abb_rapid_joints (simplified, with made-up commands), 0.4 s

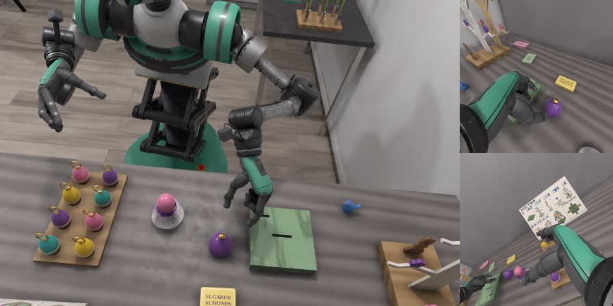R joints 52 23 -19 137 30 -79 97, 537 -32 250, 36 87 -33, 93 -37 2, 96, tips 15 -12 123, 21 106 124, 4 106 125, -13 107 122, -28 104 102. L joints 53 64 -21 113 37 -83 100, 627 372 110, 50 -27 -82, -47 -88 0, 35, tips 15 -12 124, 15 -81 126, 6 -43 74, -10 -40 66, -22 -40 60. Torso joints 116. Camera 979 367 750, -63 -7 -77, -21 97 9
T_ROB_R: MoveAbsJ [52.1,23.3,-19.0,137.1,29.6,-78.9,97.1], v10, fine, tool0;
T_ROB_R: g_MoveTo 96.0;
T_ROB_R: Set_thumb [14.9,-12.0,123.1];
T_ROB_R: Set_index [21.1,105.6,124.2];
T_ROB_R: Set_middle [3.9,106.3,125.3];
T_ROB_R: Set_ring [-12.5,106.7,121.6];
T_ROB_R: Set_little [-28.1,104.4,102.2];
T_ROB_L: MoveAbsJ [53.2,64.5,-21.2,113.2,36.9,-83.2,100.5], v10, fine, tool0;
T_ROB_L: g_MoveTo 35.2;
T_ROB_L: Set_thumb [14.5,-12.1,124.4];
T_ROB_L: Set_index [14.8,-81.3,125.9];
T_ROB_L: Set_middle [6.5,-43.3,74.1];
T_ROB_L: Set_ring [-9.7,-40.3,65.8];
T_ROB_L: Set_little [-21.8,-39.5,59.6];
Set_torso [116.1];

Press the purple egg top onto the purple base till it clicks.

T_ROB_R: MoveAbsJ [52.2,23.3,-19.0,137.2,29.6,-79.0,97.2], v10, fine, tool0;
T_ROB_L: MoveAbsJ [56.7,57.3,-26.3,107.6,30.8,-82.4,99.7], v100, fine, tool0;
T_ROB_L: g_MoveTo 24.7;
T_ROB_L: Set_thumb [14.6,-19.3,124.4];
T_ROB_L: Set_index [14.8,-70.8,125.9];
T_ROB_L: Set_middle [6.1,-43.5,74.0];
T_ROB_L: Set_little [-21.6,-39.5,59.7];
